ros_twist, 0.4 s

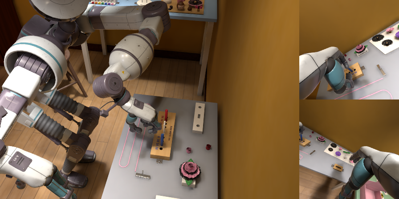R 397 -725 318, 0 0 -100, 99 -11 0, 119, tips 21 -14 152, 30 130 154, 6 130 155. L 582 -334 129, 7 2 -100, -100 -7 -7, 9, tips 24 -37 133, 26 -79 135, 9 -54 93. Camera 725 -1035 988, -13 71 -69, 98 17 0

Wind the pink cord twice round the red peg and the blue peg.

right_twist: {linear: {x: 0.000, y: 0.000, z: 0.000}, angular: {x: 0.00, y: 0.00, z: 0.00}}
right_gripper: {position: 0.119}
right_thumb: {thumb_x: 0.000, thumb_y: 0.000, thumb_z: 0.000}
right_index: {index_x: 0.000, index_y: 0.000, index_z: 0.000}
right_middle: {middle_x: 0.000, middle_y: 0.000, middle_z: 0.000}
left_twist: {linear: {x: -0.042, y: -0.067, z: -0.118}, angular: {x: -0.01, y: -0.02, z: -0.09}}
left_gripper: {position: 0.009}
left_thumb: {thumb_x: 0.000, thumb_y: 0.000, thumb_z: 0.000}
left_index: {index_x: 0.000, index_y: 0.000, index_z: 0.000}
left_middle: {middle_x: 0.000, middle_y: 0.000, middle_z: 0.000}
